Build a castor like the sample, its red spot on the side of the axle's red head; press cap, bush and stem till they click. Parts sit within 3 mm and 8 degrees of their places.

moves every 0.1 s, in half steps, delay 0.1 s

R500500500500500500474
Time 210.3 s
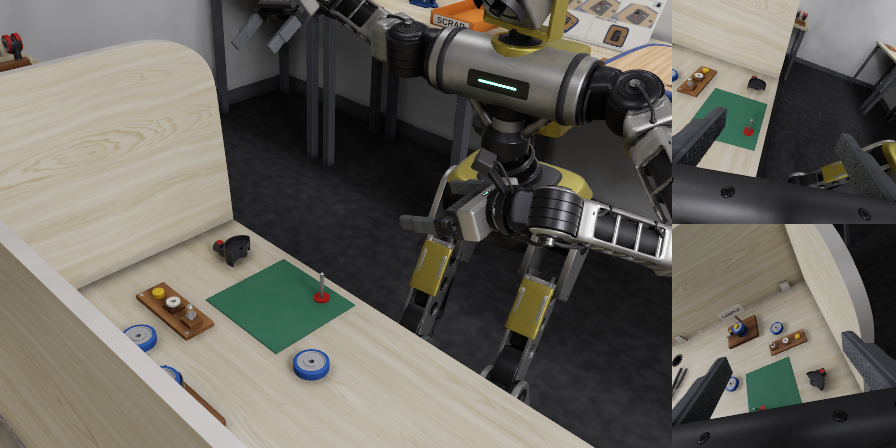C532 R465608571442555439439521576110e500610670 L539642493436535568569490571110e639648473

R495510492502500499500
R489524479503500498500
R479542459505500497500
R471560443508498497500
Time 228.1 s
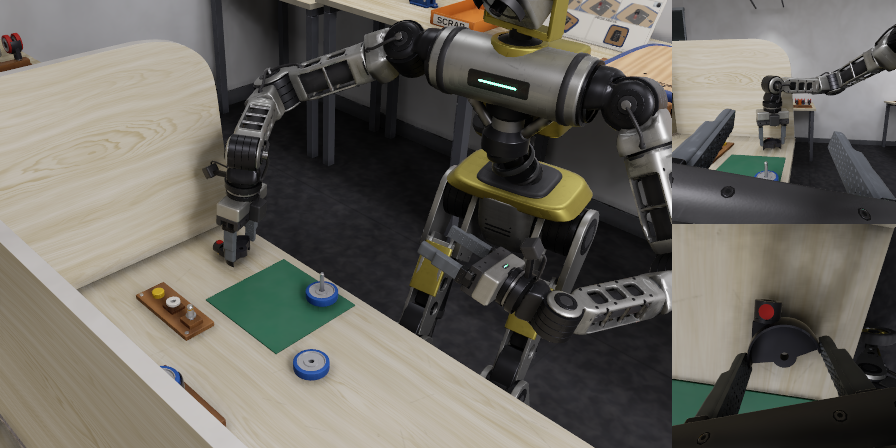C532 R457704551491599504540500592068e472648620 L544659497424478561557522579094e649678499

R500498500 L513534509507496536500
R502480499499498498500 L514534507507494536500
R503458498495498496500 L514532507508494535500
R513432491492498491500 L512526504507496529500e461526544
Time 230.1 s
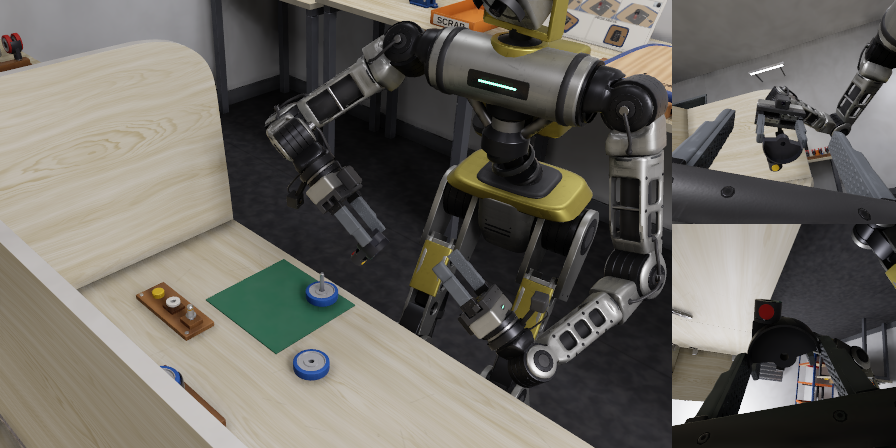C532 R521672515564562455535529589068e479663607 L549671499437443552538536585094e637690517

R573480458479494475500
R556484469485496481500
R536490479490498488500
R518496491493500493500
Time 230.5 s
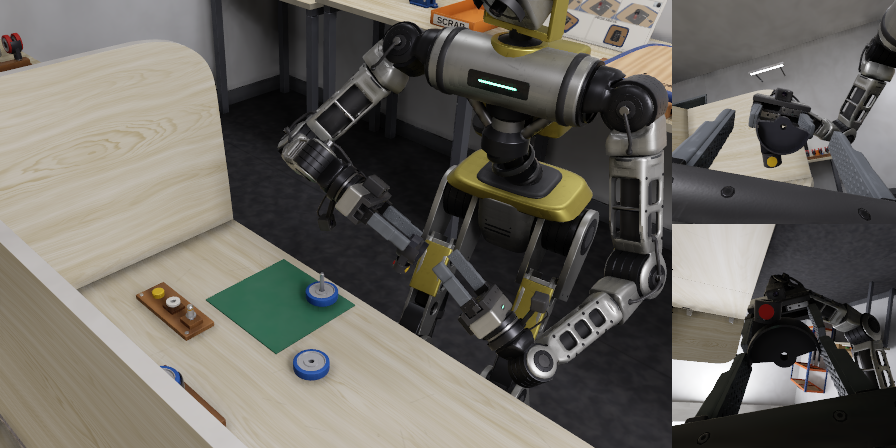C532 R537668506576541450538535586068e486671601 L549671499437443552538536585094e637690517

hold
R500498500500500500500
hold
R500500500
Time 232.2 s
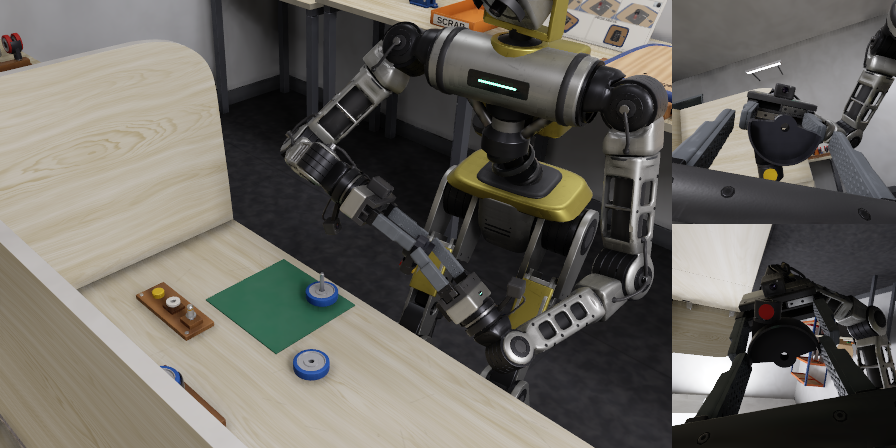C532 R539667505577538449538536585068e488673600 L541668504438443554539538584094e632690517

hold
hold
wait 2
R500500500500500500526
hold
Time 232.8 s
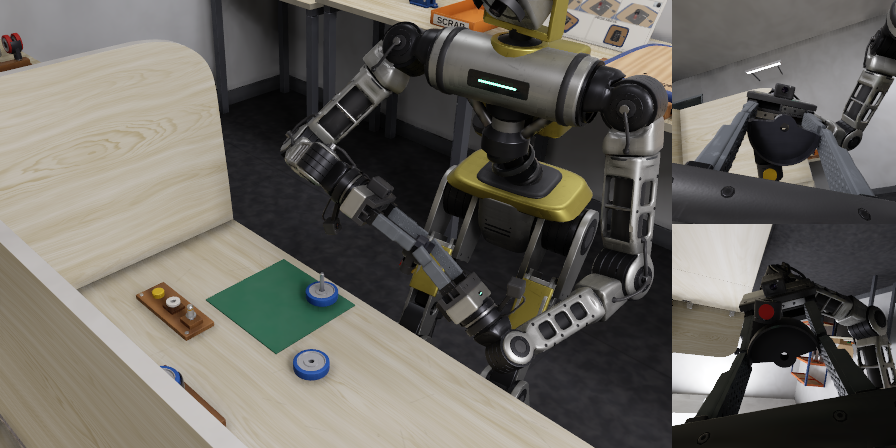C532 R539667505577538449538536585068e488673600 L541668504438443554539538584068e632690517

hold
hold
R492498505 L507502496
R476492515 L515508490499500498500
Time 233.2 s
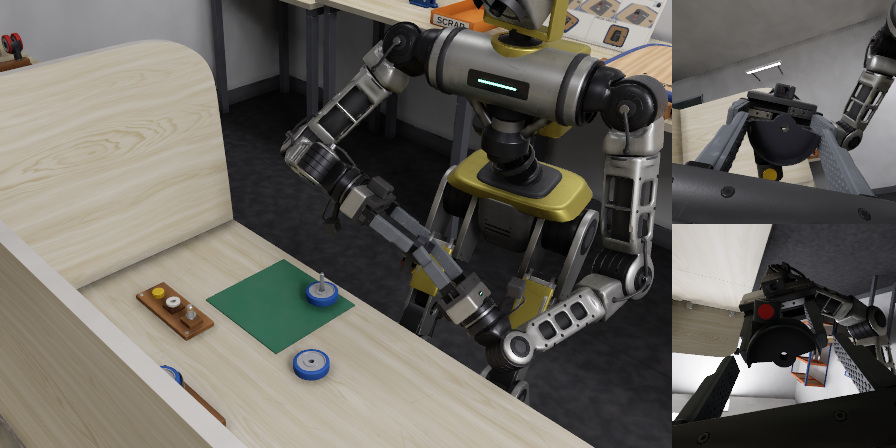C532 R539667505577538449538536585094e488673600 L540668504438443554539538584068e632690517

R455492522502498506500 L512512490496500490500
R431500523504496514500 L495512496492498479500
R415512519508496523500 L479512504486498471500
R410522512509496530500 L470512509484498468500
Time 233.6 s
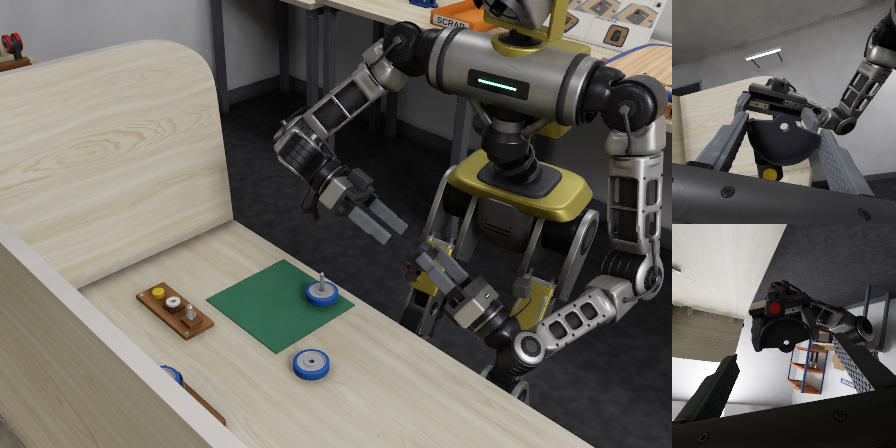C532 R527667510575545451534537586094e484669604 L541670503432453556542537583068e636689516

R410528508512494533500 L469512510483498466500
R409530506513494535500 L468510509483496466500
R409528506511494536460 L468512509484496468500
R410528508511494536460 L469512510484498468500
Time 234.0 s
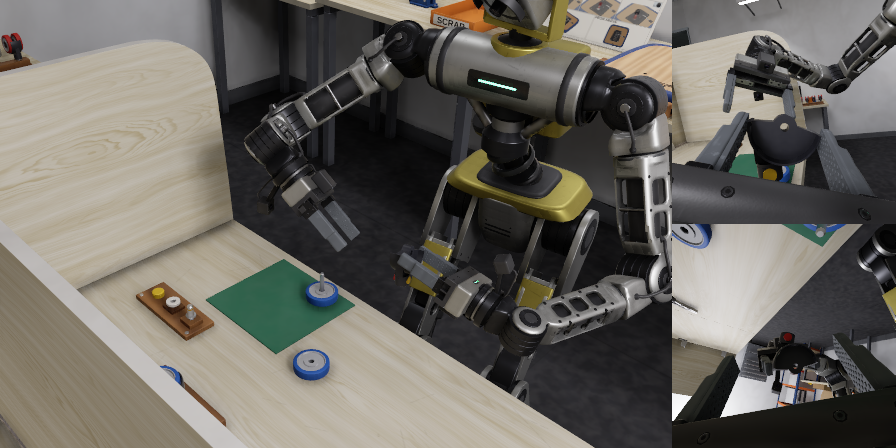C532 R508673511563565458522537590092e477661603 L534673505422478558549536579068e640686510

R407528507511494536461 L470512509484498468500
R407528507513494535500 L470510509484496468500
R407526507513496535500 L470512509483496466500
R407526507511496536500 L472512508483498466500
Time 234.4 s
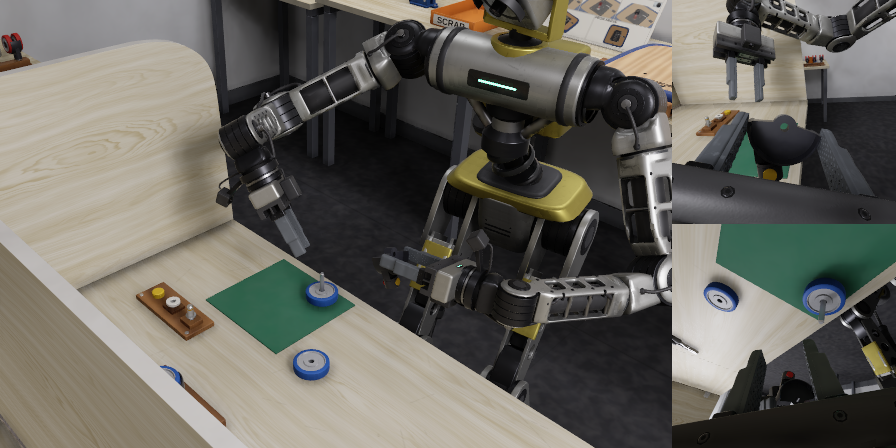C532 R488679513546583467508533594038e473654600 L528675507418505558556532577068e640681501

R407526507511494536500 L474512507484498468500
R407524507511494536500 L474512507484498468500
R407524507511494536500 L472510508484496468500
R407524507511494536500 L473510510486496466500
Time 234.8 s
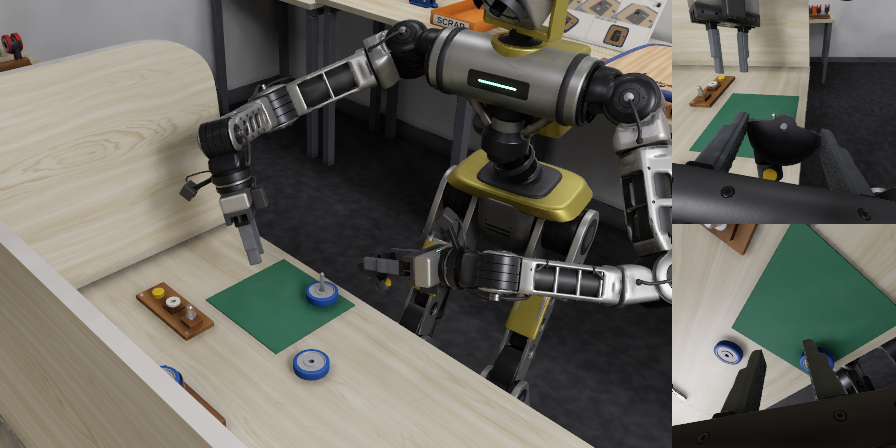C532 R468684514524594476496526597038e471648596 L522678509422532554562527574068e636674491

R406522508511494536500 L475510509486496466500
R406522505511494536500 L475510506483498466500
R406522505511494536500 L475510506483498466500e440460472
R406520505511494536500 L475510506484496468500
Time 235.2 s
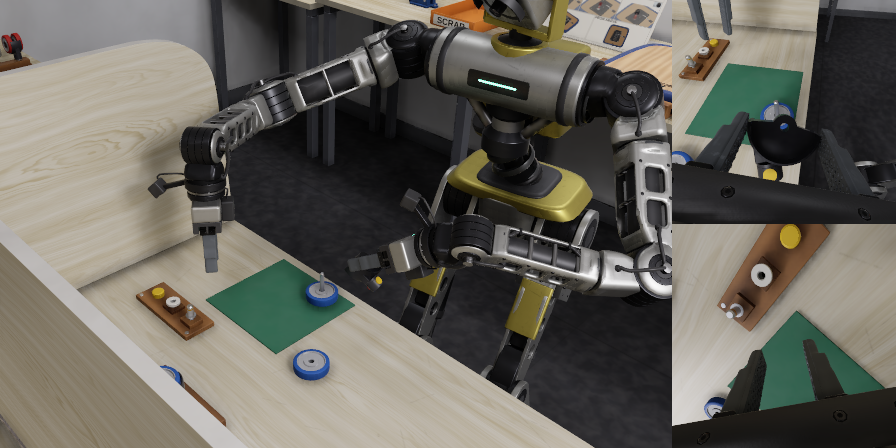C532 R447689516499599485486515598038e471645593 L516680510432556547566519573068e626667483

R409518506510496534500 L477510508484496468500
R418518505509496532500 L478510507486498466500
R432516505508496528500 L477508505484498468500
R450512503506496520500 L477506505484498468500
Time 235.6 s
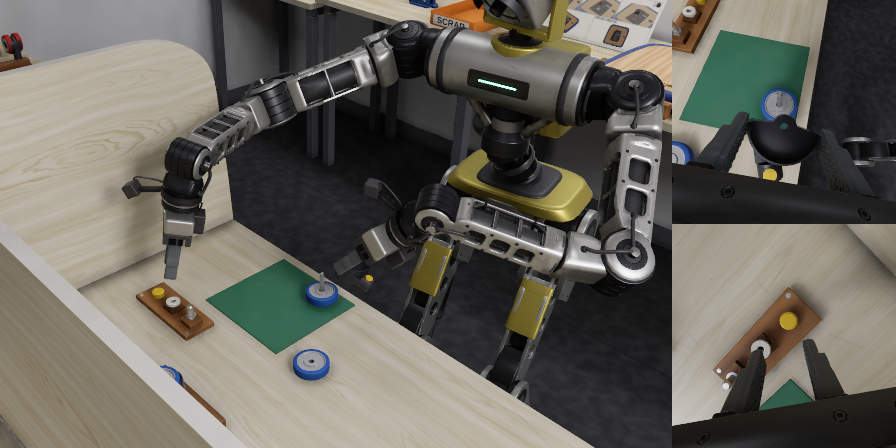C532 R429693517476597492480504598038e471642588 L511683512447576538568511572068e611659480

R468506502503498512500 L478506507483496466500
L478506507483496466500
L482506505486498471500
L486504504489498479500
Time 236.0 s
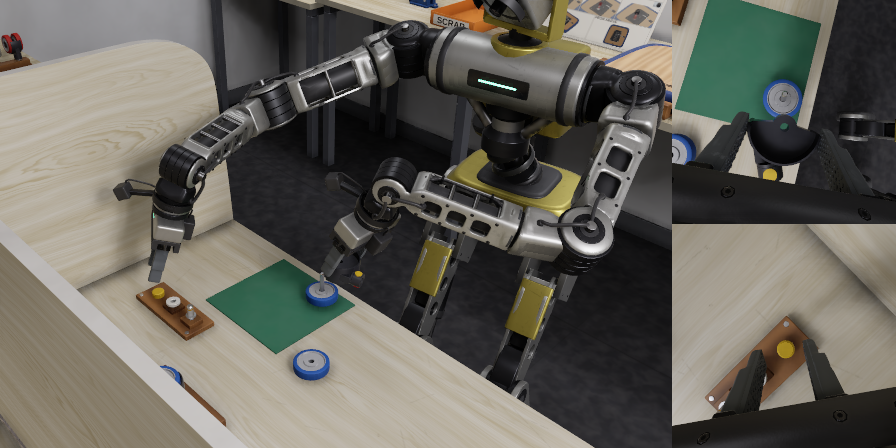C532 R423694517469595494479500598038e471642586 L506684513467591527568503573068e595650482

L492502503491498487500
hold
L498500501
hold
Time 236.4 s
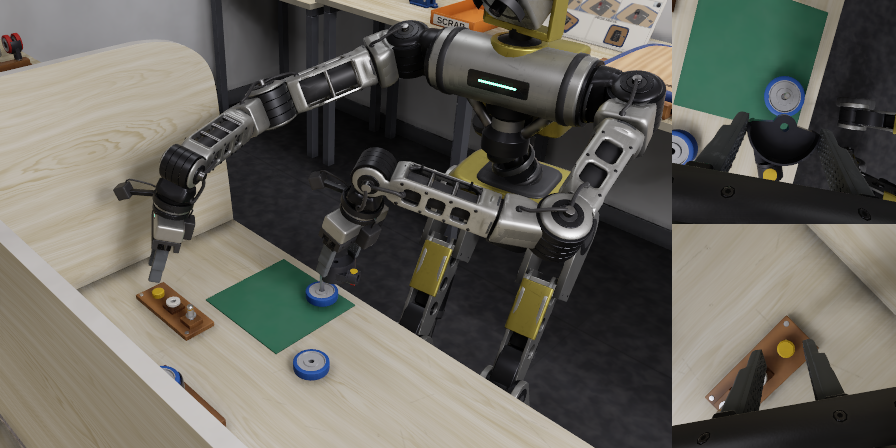C532 R423694517469595493479500598038e471642586 L505684513475594522567500574068e588646485

hold
hold
L489506512502502499500
L476512522
L472514527
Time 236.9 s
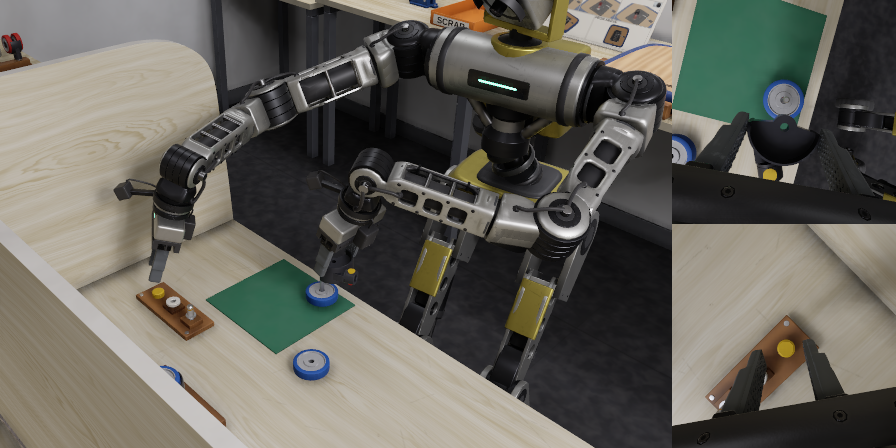C532 R423694517469595493479500598038e471642586 L503685515476594523568499573068e586646486

L476512522
L485518514
L493524504
L500524500
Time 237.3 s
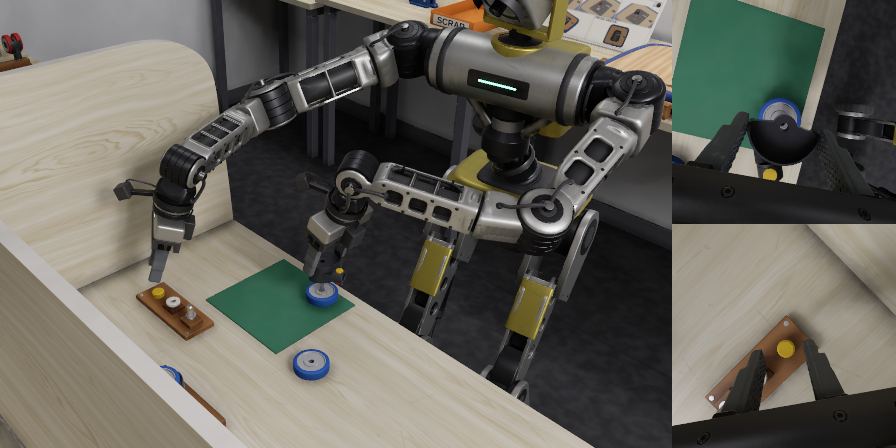C532 R423694517469595493479500598038e471642586 L499689519476594523568500573068e582647490

L502520499
L502524499e503506501
L500532500e501506502
L500536500
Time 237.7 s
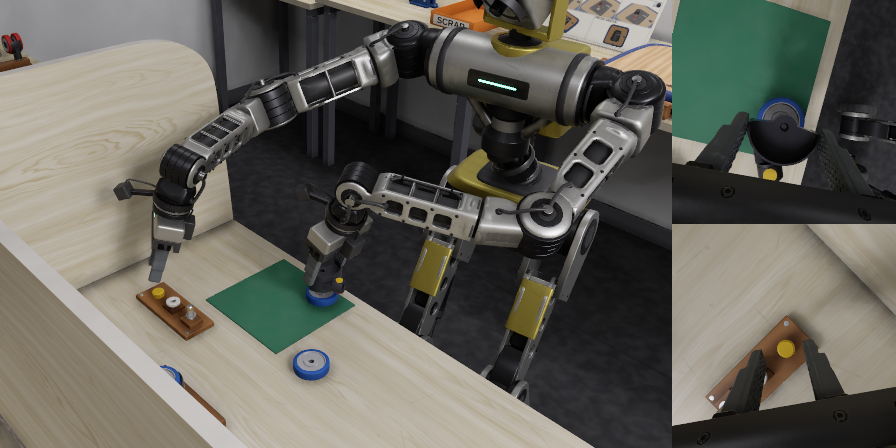C532 R423694517469595493479500598038e471642586 L499694519476594523568500573068e582649491

L500534500
L500524500
L500514500500500500526
L500506500
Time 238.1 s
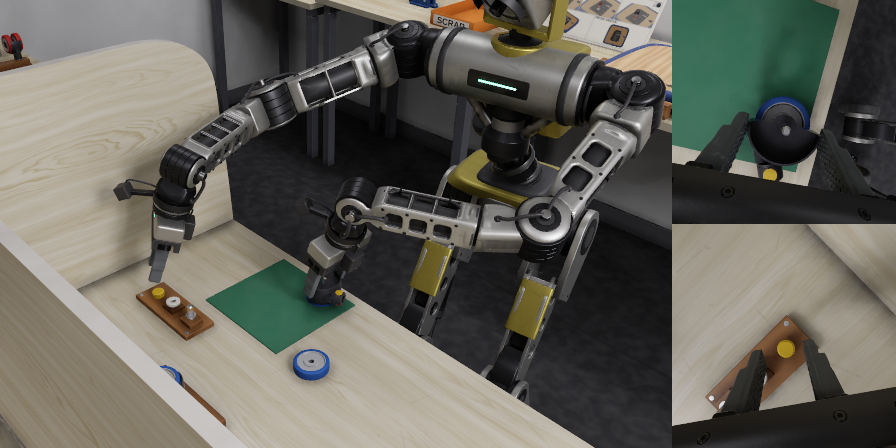C532 R423694517469595493479500598038e471642586 L499700519476594523568500573068e583652492

hold
hold
L500496500
L500480500
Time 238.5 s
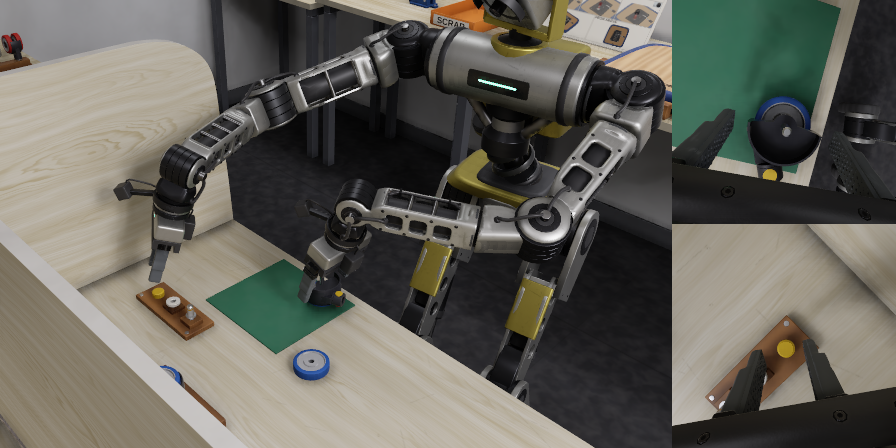C532 R423694517469595493479500598038e471642586 L499701519476594523568499573094e583652492

L500462496500498500500
L496458472500492500500
L494464442500484500500
L491484415500476500500
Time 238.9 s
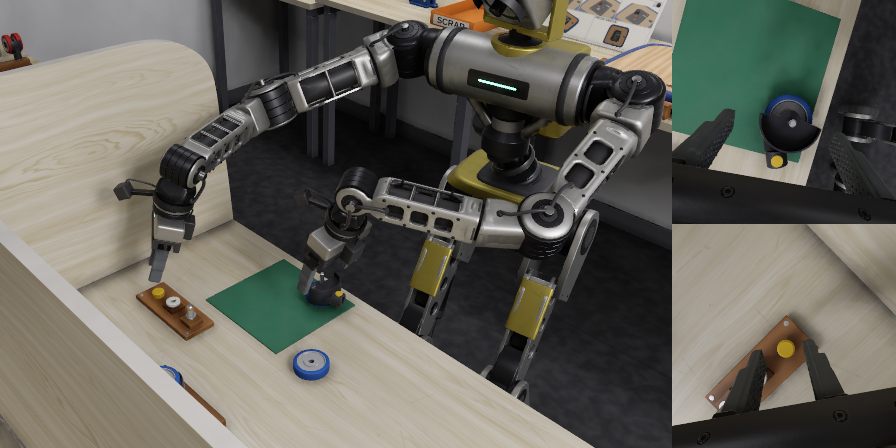C532 R423694517469595493479500598038e471642586 L498694515475594522565500576094e583649491

L490502399500470500500
L489512390500466500500
L489514390500468500490e502484492
L490512399498470501500e494482494
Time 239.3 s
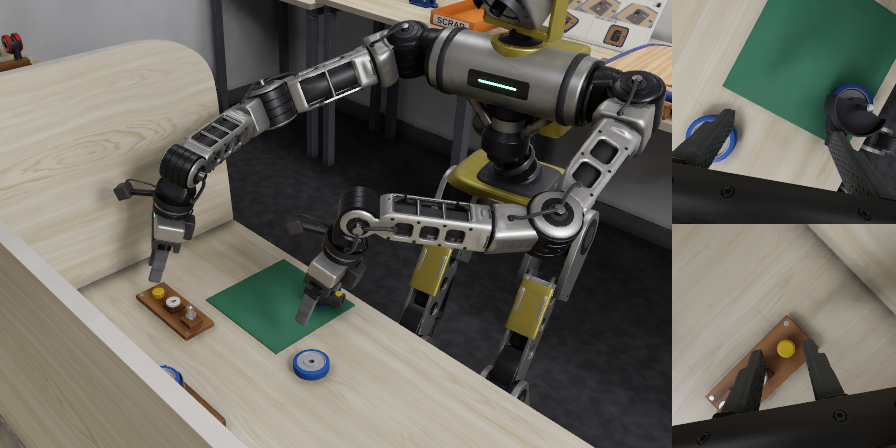C532 R423694517469595493479500598038e471642586 L496694493471594516546499589094e585647488

L491510411498474501500e490482499
L491508434498480501500
L494504457498486501500
L498502478
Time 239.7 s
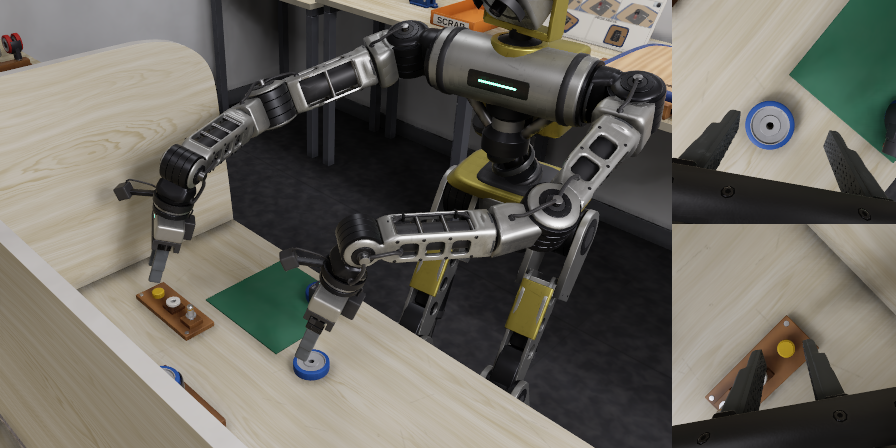C532 R423694517469595493479500598038e471642586 L495696476468594511531500595084e583643487

hold
hold
hold
L500520500
L499538498
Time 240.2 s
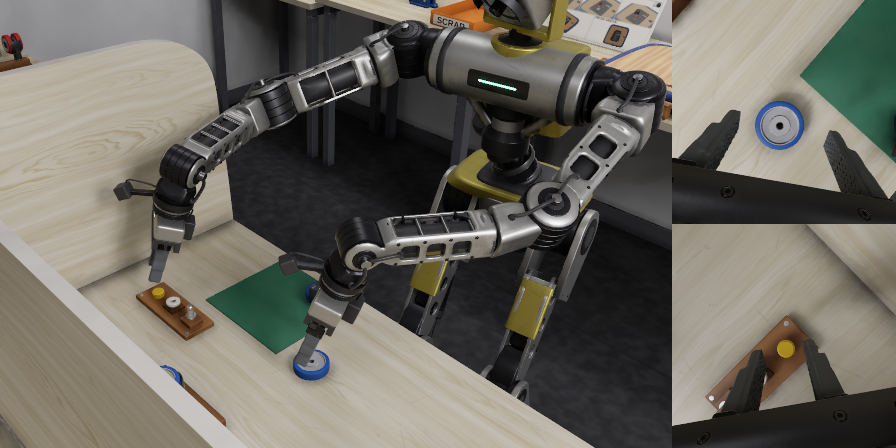C532 R423694517469595493479500598038e471642586 L495696474467594510529500596084e582643488

L497544499
L497538499
L500528500
L500516500
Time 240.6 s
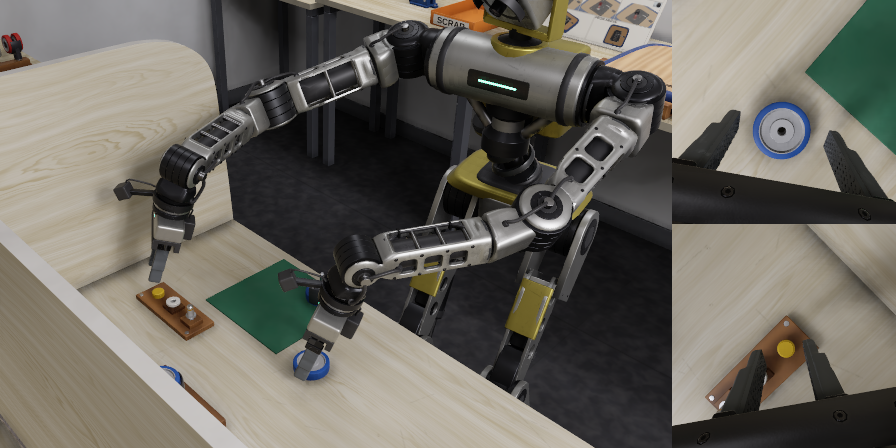C532 R423694517469595493479500598038e471642586 L494704474468594510529500596084e581646491

hold
hold
L500500500500500500462
hold
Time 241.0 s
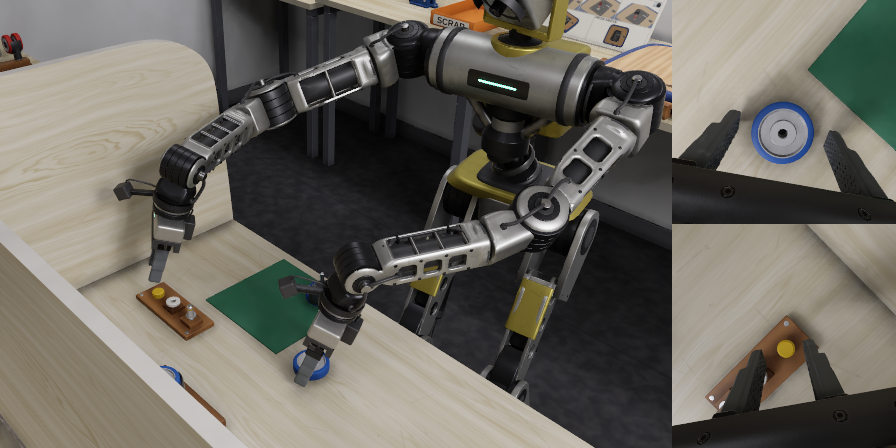C532 R423694517469595493479500598038e471642586 L494706474467594510529500596084e580646491

hold
hold
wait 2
L500496500
L500480500500502500500
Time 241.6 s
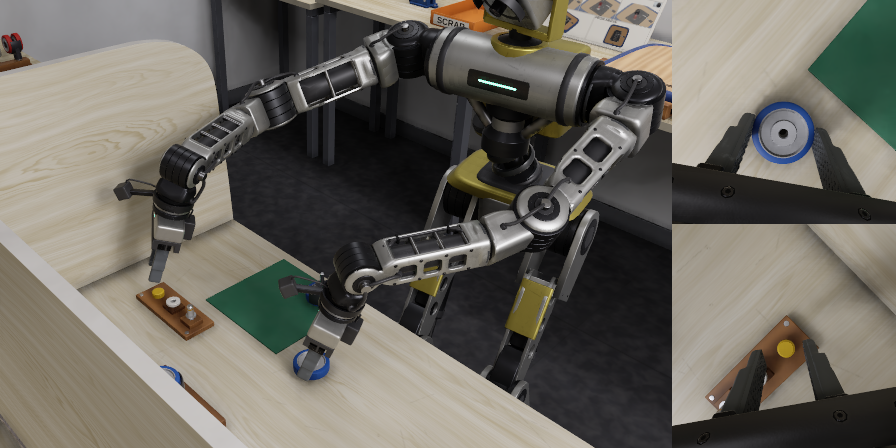C532 R423694517469595493479500598038e471642586 L494707474468594510529500596058e580646491

L501460502500504500500
L504438514502512499500
L508424531502520499500
L517436560500526500500
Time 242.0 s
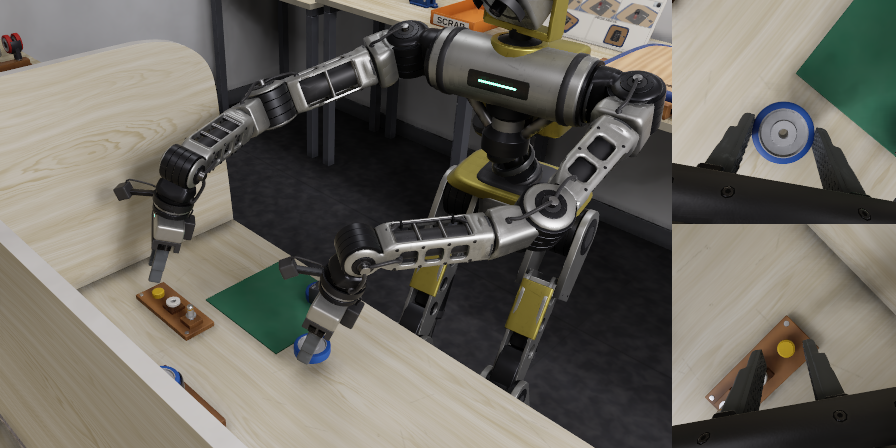C532 R423694517469595493479500598038e471642586 L495697476468594512535500594058e582644489

L524456586500532500500e528500477
L531478601500536500500
L531488604502536499500
L529494598502532499500
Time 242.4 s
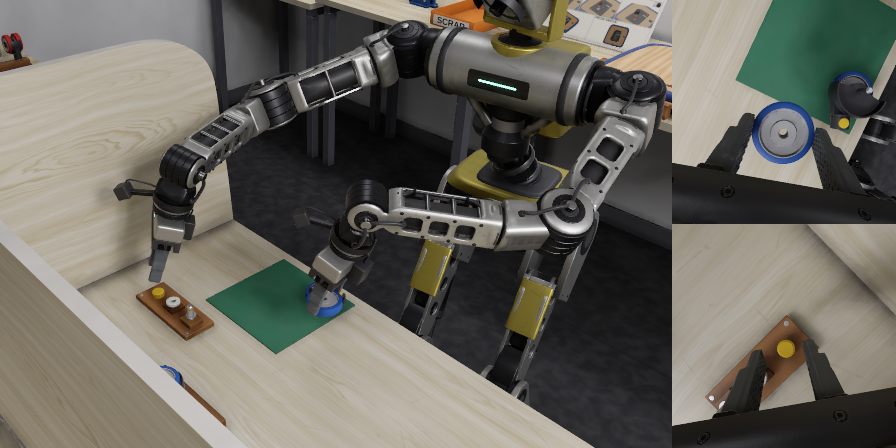C532 R423694517469595493479500598038e471642586 L499688492471594517553501585058e587644484

L525494584502528499500
L518496562502520499500
L511498540500514500500
L506500520
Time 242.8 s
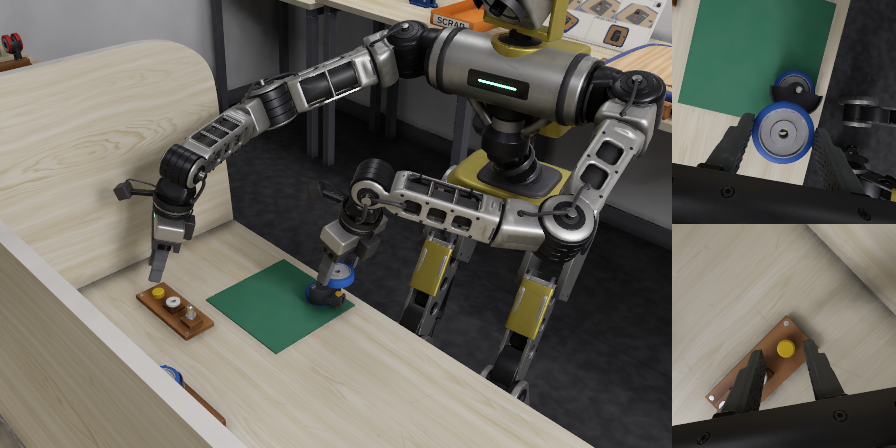C532 R423694517469595493479500598038e471642586 L505687511476594524570500571058e588647485

hold
L500500500502500499500
hold
hold
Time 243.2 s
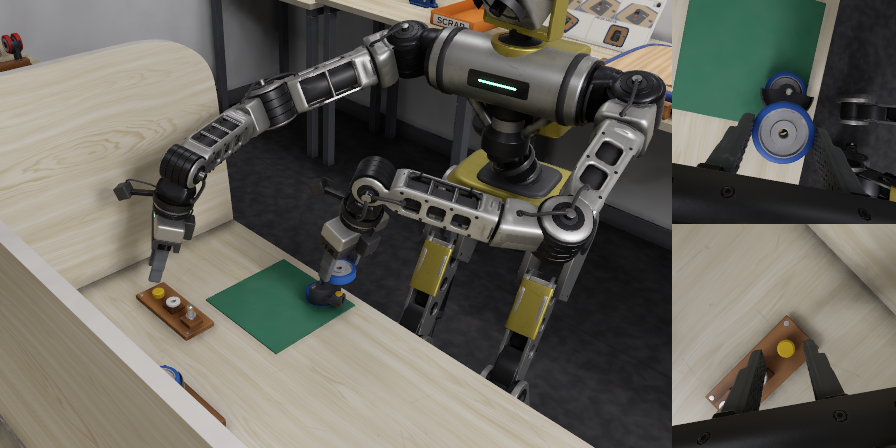C532 R423694517469595493479500598038e471642586 L505687512477594524571500570058e588647485

L491502508
L481506519
L475510528
L472512530
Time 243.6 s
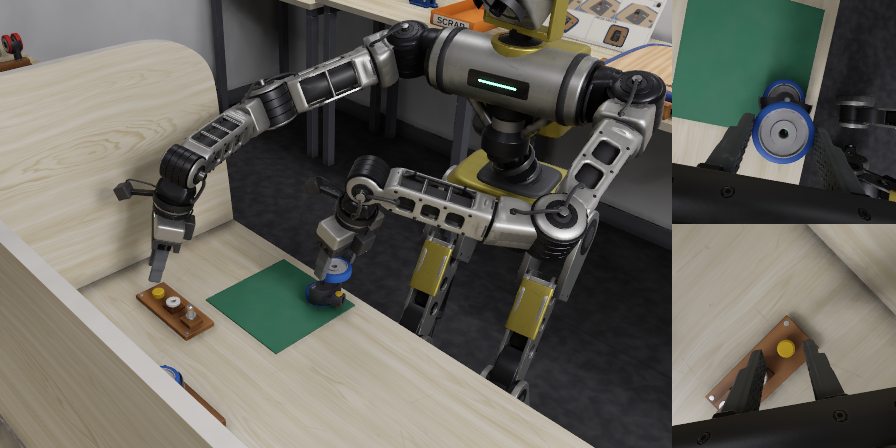C532 R423694517469595493479500598038e471642586 L503688515477594524571499570058e586647487

L476510525
L483508518e484494512
L491510508
R500504500 L497512502
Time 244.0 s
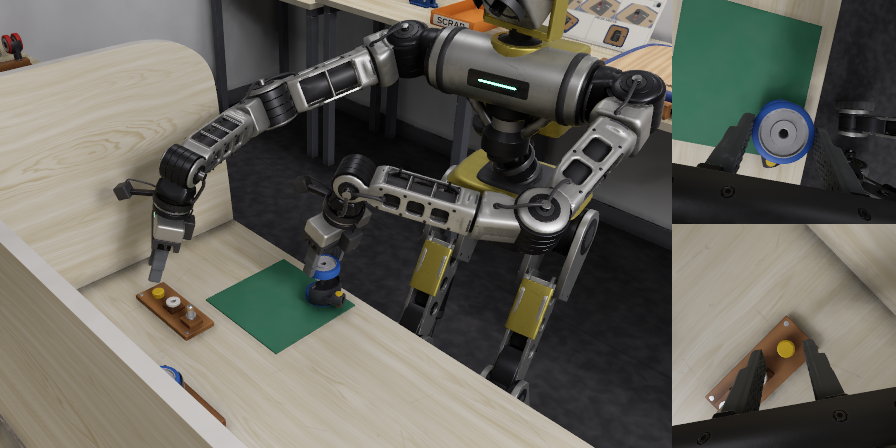C532 R423694517469595493479500598038e471642586 L498690519477594524571500570058e581647491

R499522498 L500518500
R499538498 L500518500
R500546500 L500520500
R500544500 L500520500
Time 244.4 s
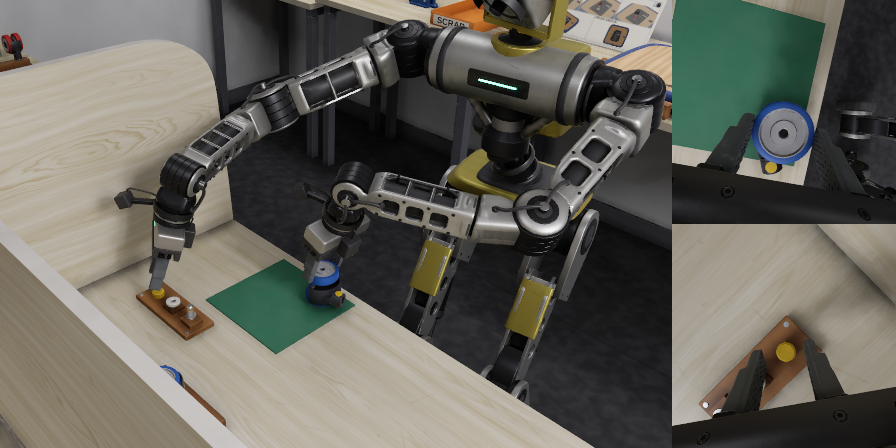C532 R423700517469595493479500598038e472643585 L498694520477594525571500570058e581648492

R499532498 L500518500
R499516498 L500512500
R500506500
hold
